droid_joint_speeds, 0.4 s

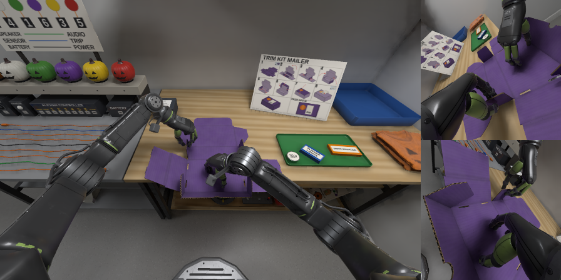R joints 33 22 -50 113 29 -81 24, 430 -18 24, -4 0 -100, 81 58 -3, 71, tips 15 4 124, 24 89 125, 6 91 126, -10 40 66, -21 39 60. L joints 61 23 -50 63 84 -79 -56, 571 105 65, -1 0 -100, -12 99 0, 11, tips 15 -31 124, 24 -55 126, 6 -58 125, -10 -40 66, -21 -39 59. Torso joints 403. Base. Head 0 46. Camera 104 1 573, 69 0 -72, 1 -100 0

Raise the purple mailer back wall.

[0.26, 0.16, -0.03, -0.37, 0.94, 0.38, -1.27, 0.27, 0.000, 0.000, 0.000, 0.000, 0.000, 0.000, 0.000, 0.000, 0.000, 0.000, 0.000, 0.000, 0.000, 0.000, 0.000, 0.00, 0.01, 0.00, 0.01, 0.00, 0.00, 0.00, 1.00, -0.002, -0.014, 0.000, 0.000, 0.003, -0.001, 0.000, 0.014, 0.000, 0.000, 0.000, 0.000, 0.000, 0.000, 0.000, 0.000, 0.000, 0.000, 0.000, 0.00, 0.00]
